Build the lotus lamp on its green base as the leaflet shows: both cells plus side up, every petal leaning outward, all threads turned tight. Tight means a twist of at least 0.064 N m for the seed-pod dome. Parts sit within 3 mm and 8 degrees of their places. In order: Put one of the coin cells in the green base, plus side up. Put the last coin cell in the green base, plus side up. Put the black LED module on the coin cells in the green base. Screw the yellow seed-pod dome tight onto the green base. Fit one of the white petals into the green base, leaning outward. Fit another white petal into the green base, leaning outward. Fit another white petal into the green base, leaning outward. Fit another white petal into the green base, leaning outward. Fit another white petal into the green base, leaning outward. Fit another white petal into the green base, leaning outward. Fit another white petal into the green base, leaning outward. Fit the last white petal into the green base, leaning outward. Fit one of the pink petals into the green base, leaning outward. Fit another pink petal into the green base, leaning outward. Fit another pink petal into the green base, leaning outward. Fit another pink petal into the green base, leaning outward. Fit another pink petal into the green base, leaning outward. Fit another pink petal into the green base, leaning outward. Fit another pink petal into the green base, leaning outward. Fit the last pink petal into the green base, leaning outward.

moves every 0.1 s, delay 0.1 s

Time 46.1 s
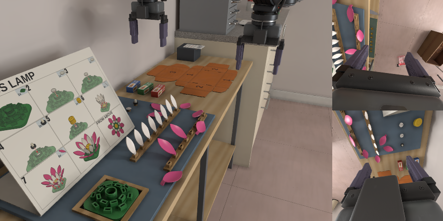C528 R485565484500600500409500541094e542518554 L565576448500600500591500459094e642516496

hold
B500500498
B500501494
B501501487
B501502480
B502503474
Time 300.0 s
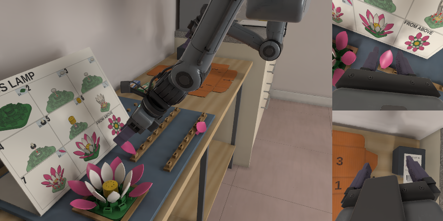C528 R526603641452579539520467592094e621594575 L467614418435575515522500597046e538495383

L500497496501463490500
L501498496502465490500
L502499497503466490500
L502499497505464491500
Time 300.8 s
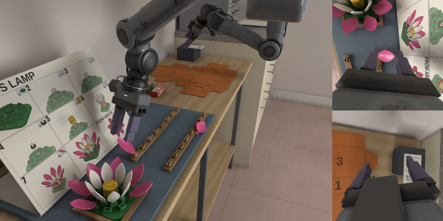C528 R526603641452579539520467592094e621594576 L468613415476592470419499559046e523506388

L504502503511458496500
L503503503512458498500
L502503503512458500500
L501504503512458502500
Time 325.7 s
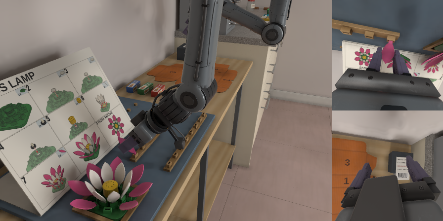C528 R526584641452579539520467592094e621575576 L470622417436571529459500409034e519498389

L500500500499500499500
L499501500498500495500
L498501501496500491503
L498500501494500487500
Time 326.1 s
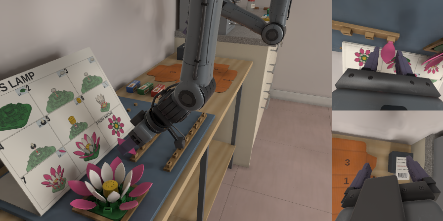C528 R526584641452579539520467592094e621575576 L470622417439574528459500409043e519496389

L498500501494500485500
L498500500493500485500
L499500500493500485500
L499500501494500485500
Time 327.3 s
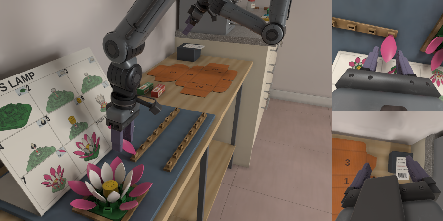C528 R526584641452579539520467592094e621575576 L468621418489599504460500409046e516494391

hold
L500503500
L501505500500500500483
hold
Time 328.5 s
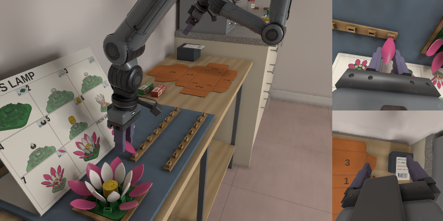C528 R526584641452579539520467592094e621575576 L469622418490599504460500409031e516494391

L500488500500501500500
L499487498500504500500
L499487496500508501500
L498487492499516501500
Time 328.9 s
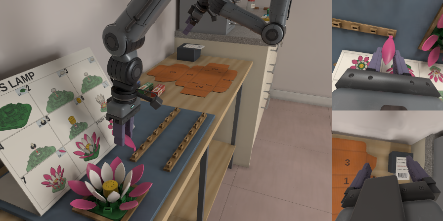C528 R526584641452579539520467592094e621575576 L468617418490599504457500410031e517490390

L498487488499525501500e507491496
L497484484499534501500
L496482481499539502500
L498483479499542502500
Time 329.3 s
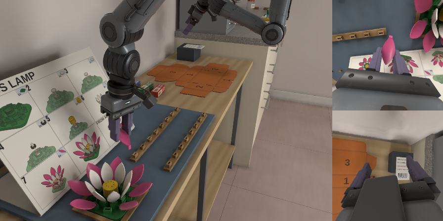C528 R526584641452579539520467592094e621576576 L467610413490599507428498431031e520485389

L501486479500543502500
L504489479500543502500
L505491478501543501500
L506493477501543500500
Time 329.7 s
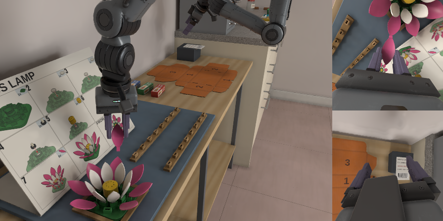C528 R526584641452579539520467592094e621576576 L467605405493599511402495480031e523479388

L507494476501544500500
L507495474501544500500
L508496471500543499500
L507497469500543499500
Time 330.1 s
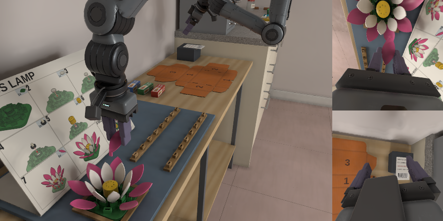C528 R526584641452579539520467592094e621576576 L471601393502599515414494551031e522477389

L506497467500544499500
L505497465500544498500
L503498464499544498500e493513502
L501499463499544498500
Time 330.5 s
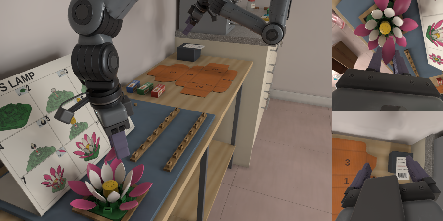C528 R526584641452579539520467592094e621576576 L473600380511599511456495590031e518479391

L499500462499544498500
L497502462499544498500
L495503465498544499500
L494507470498544499500
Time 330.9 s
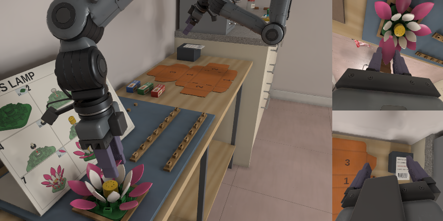C528 R526584641452579539520467592094e621575576 L473599364518598499520497598031e515487392

L492511474498544500500
L491517482498544500500
L490520490498544500500
L491524498499541501500
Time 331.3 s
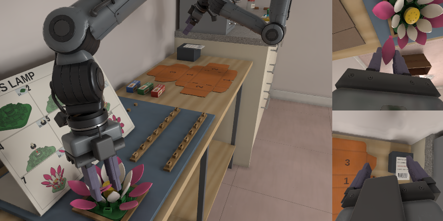C528 R526584641452579539520467592094e621575576 L470604351513598484581499558031e515494392

L492525503500537501500
L494521504500529501500
L496516505500520501500
L498512505500511500500
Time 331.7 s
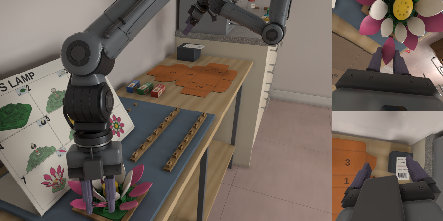C528 R526584641452579539520467592094e621575576 L467614351502598480600500507031e516497392

L499509506500504500500
hold
hold
L500500500
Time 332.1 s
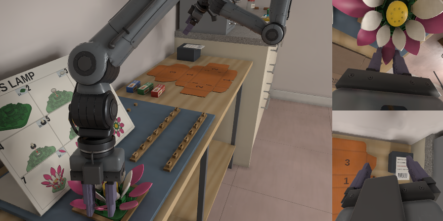C528 R526584641452579539520467592094e621575576 L466618353499598479600500497031e516499392

hold
hold
L500501501
L500502502500500501500
L500503502
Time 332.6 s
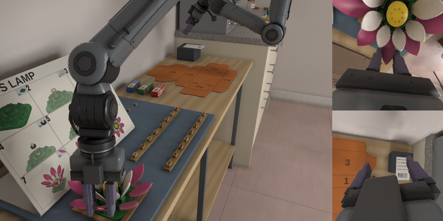C528 R526584641452579539520467592094e621575576 L466618353499598479600500497031e516499392

L501503500
L500502500
L500503500
L500504501
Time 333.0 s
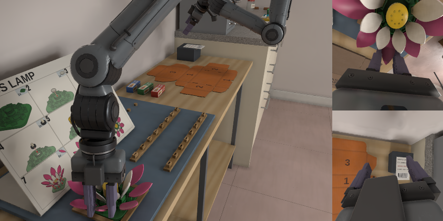C528 R526584641452579539520467592094e621575576 L466619353499598479600501497031e516499391

L500504501
hold
hold
hold
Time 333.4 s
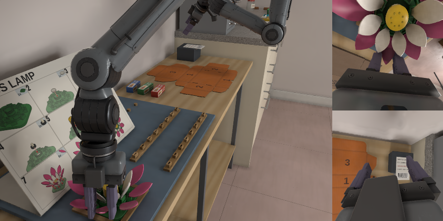C528 R526584641452579539520467592094e621575576 L466621354499598479600501497031e517501392

L500501500
L500503500500500500512
hold
hold
hold
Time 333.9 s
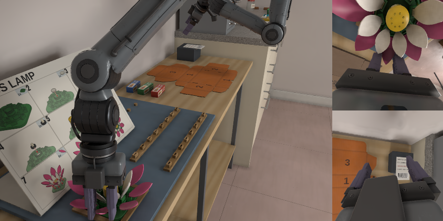C528 R526584641452579539520467592094e621575576 L466622354499598479600501497031e517502392

hold
hold
L500499499
L500492497
L500484496500499500500
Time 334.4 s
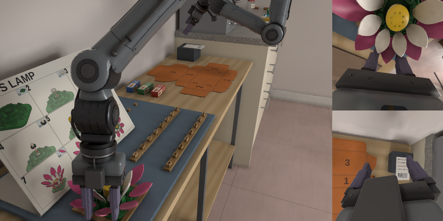C528 R526584641452579539520467592094e621575576 L466621354499598480600501497043e517502392

L501479497500495500500
L502479502502490500500
L503479509503481500500e498479501
L505478516504472500500e500480500
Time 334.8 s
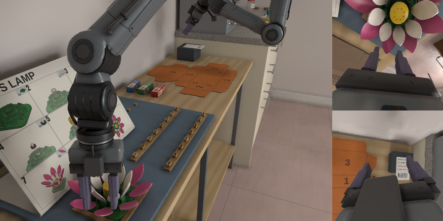C528 R526584641452579539520467592094e621575576 L466613353500598480600501505043e515493392

L506476522506464502500e502475500
L506476525506459503500
L507475528506457503500
L507475528506457504500
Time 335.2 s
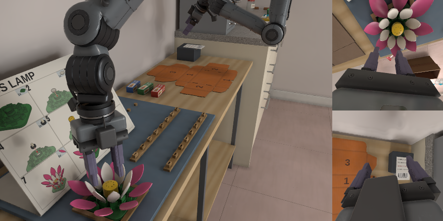C528 R526584641452579539520467592094e621576576 L469603362505599489585502553043e516482392

L505479524505460504500
L504483518504466504500
L502489513502475503500
L501493508501483502500
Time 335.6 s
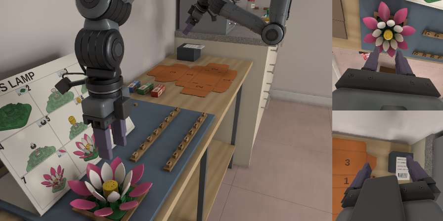C528 R526584641452579539520467592094e621576576 L471593373501600499536500593043e521470391

L500497504501492501500
hold
L500500499500500500500
hold
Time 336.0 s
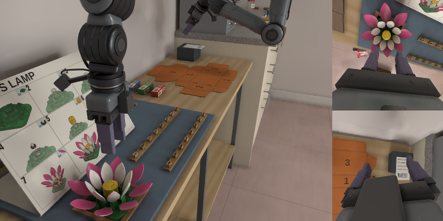C528 R526584641452579539520467592094e621576576 L471592374500600500526500597043e523468391

L500500500
hold
hold
hold
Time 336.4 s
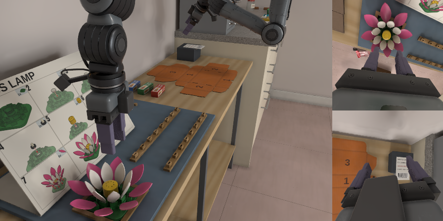C528 R526584641452579539520467592094e621576576 L471592374500600500526500597043e523468391

hold
hold
hold
hold
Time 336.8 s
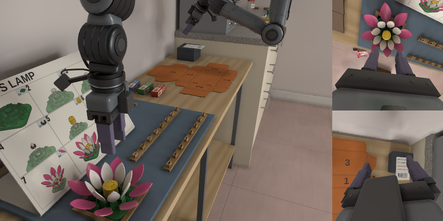C528 R526584641452579539520467592094e621576576 L471592374500600500526500597043e523468391

done
